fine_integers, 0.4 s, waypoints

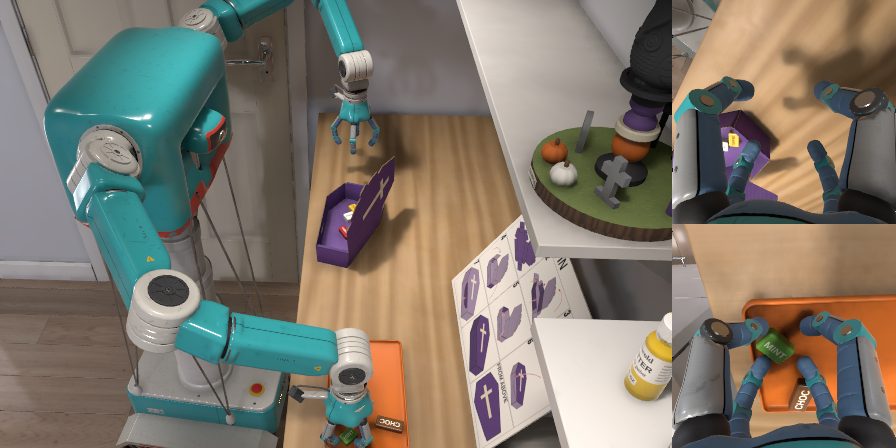R 503 -495 19, 0 -1 -100, 64 77 0, 40, tips 0 -27 123, 27 0 123, 0 27 123, -27 0 123. L 420 276 119, 1 0 -100, -2 100 0, 70, tips 0 42 123, 41 0 124, 0 -42 123, -42 0 123. Base. Camera 558 -1050 998, -10 74 -66, 99 14 1
50308,-49547,1946,10700,29516,-77,4035,0,-2675,12333,2729,0,12301,0,2700,12274,-2686,0,12296,42035,27606,11920,-379,31267,33,7007,0,4163,12348,4149,0,12359,0,-4184,12307,-4217,0,12320,0,0,0

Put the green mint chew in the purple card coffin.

50311,-49556,1973,10699,29515,-75,2488,0,-1722,12336,1881,0,12307,0,2024,12276,-1905,0,12301,42028,27603,11922,-378,31268,33,7030,0,4159,12352,4139,0,12366,0,-4220,12310,-4216,0,12315,-4,-2,4
